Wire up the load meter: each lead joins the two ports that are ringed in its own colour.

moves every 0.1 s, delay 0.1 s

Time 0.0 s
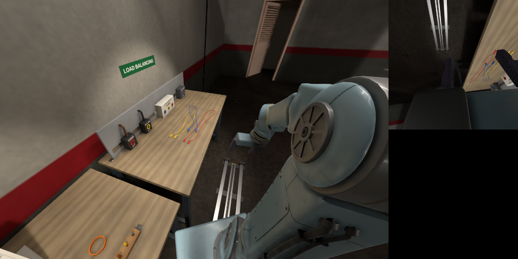C539 R557609343490599513401489509072e536520270

hold
R500497500
R500490500e500491500
R500483500e500482500
R500480500e500478501
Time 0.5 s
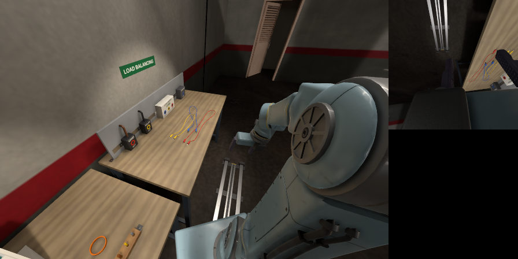C539 R557608343490599513401489509072e536520269

R500483500e501480501
R500488500e501486501
hold
hold
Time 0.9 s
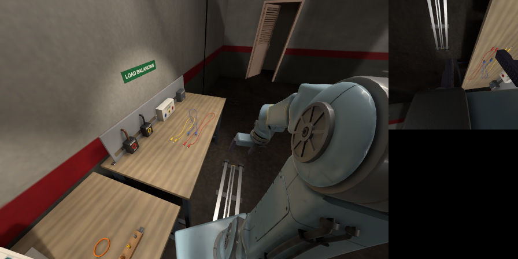C539 R557609343490599513401489509072e536520270

hold
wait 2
B501500500
B503498502
B507495505
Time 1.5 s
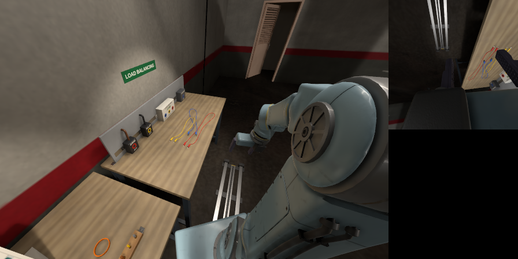C539 R557609343490599513401489509072e537520270

B513492507
B517489510
B521486512
B524484514
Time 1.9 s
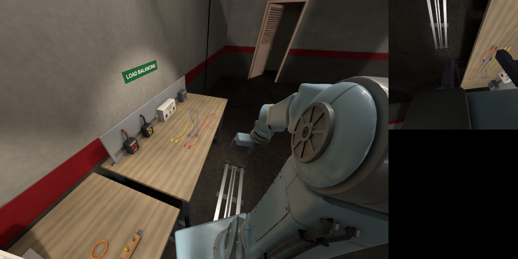C539 R557609343490599513401489509072e537520271

B529481517
B532478520
B535475521
B538473523
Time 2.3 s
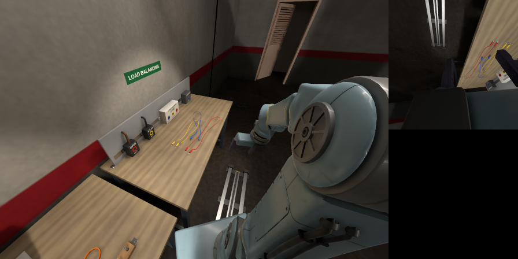C539 R557609343490599513401489509072e537520272

B541469525
B544465527
B545463528
B547460530
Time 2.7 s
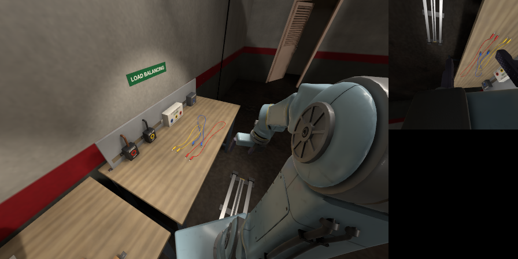C539 R557609343490599513401489509072e538520273

B548457530
B549454531
B550451533
B549450533
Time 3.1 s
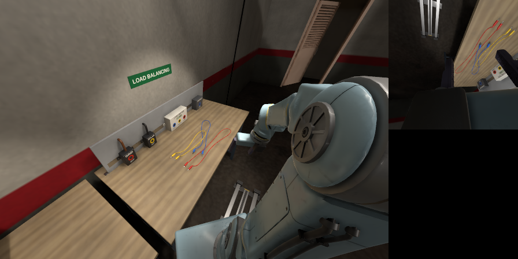C539 R557609343490599513401489509072e538520272

B549447534
B549444535
B547444535
B545443534
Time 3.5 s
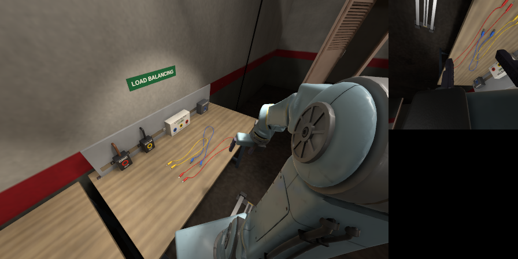C539 R557609343490599513401489509072e538520272

B543441534
B542440534
B539442533
B536443532
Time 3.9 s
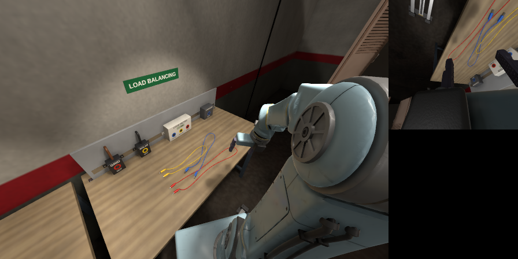C539 R557609343490599513401489509072e538520272

B534442532
B531443531
B529446529
B526448528
